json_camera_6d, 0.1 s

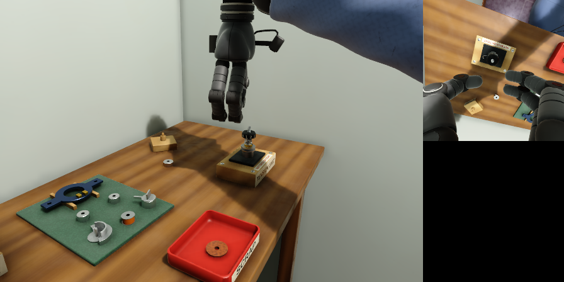R 43 -49 587, -1 93 37, -28 36 -89, 40, tips 0 -32 159, 15 30 160, -15 30 160. Base. Camera 289, 1 -93 -37
{"arm": {"position": [0.043, -0.049, 0.587], "rotation": [0.960, 0.115, -0.256, -0.280, 0.356, -0.891], "gripper": 0.040, "thumb": [0.000, -0.032, 0.159], "index": [0.015, 0.030, 0.160], "middle": [-0.015, 0.030, 0.160]}, "base": [0.000, 0.000, 0.000]}

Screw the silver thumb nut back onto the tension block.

{"arm": {"position": [-0.004, -0.038, 0.599], "rotation": [0.960, 0.116, -0.255, -0.280, 0.357, -0.891], "gripper": 0.040, "thumb": [0.000, -0.033, 0.159], "index": [0.015, 0.030, 0.160], "middle": [-0.015, 0.031, 0.160]}, "base": [0.000, 0.000, 0.000]}
